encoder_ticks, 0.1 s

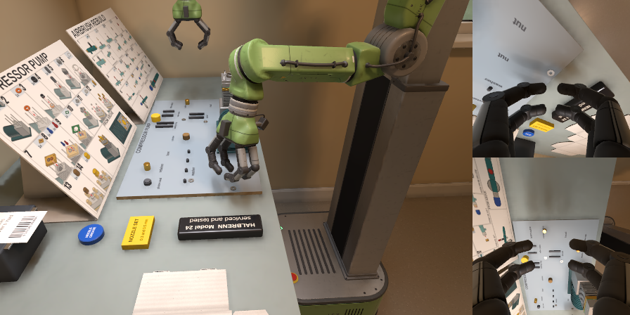R joints 8 -20 85 41 130 134 -58, 489 -254 1010, 0 0 -100, -100 -1 0, 52, tips 18 -34 134, 18 34 134, -18 34 134, -18 -34 134. L joints 9 -36 36 94 142 97 91, 379 280 855, 21 18 -96, -63 78 1, 14, tips 18 16 131, 18 -15 130, -18 -15 130, -18 15 130. Torso joints 825. Base. Camera 390 846 1278, -4 -83 -55, -100 5 0
2137,1816,3013,2519,3528,3575,1388,52,18,-34,134,18,34,134,-18,34,134,-18,-34,134,2146,1641,2463,3120,3663,3152,3086,14,18,16,131,18,-15,130,-18,-15,130,-18,15,130,825,0,0,2048

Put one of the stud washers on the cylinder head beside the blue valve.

2137,1815,3013,2519,3527,3576,1388,52,18,-33,135,18,34,134,-18,34,134,-18,-34,134,2151,1651,2440,3108,3680,3111,3113,15,18,15,130,18,-16,131,-18,-16,131,-18,16,131,825,0,0,2048
